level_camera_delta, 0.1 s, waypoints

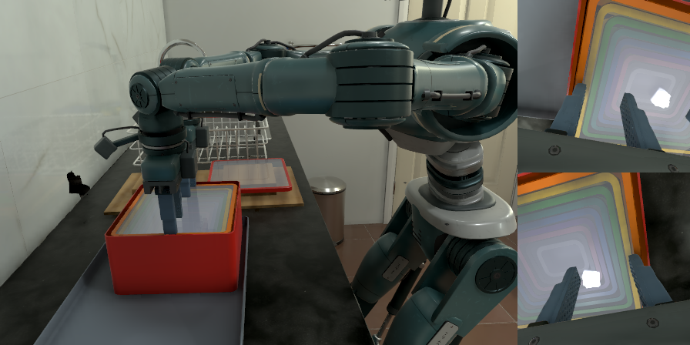R -146 293 768, -1 100 -7, 1 7 100, 56. L -147 293 622, -1 100 9, 0 -9 100, 40. Base. Camera 415, -1 33 94, 100 3 0

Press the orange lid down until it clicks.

R502466508498499499501 L502481508502500499501 B500501500
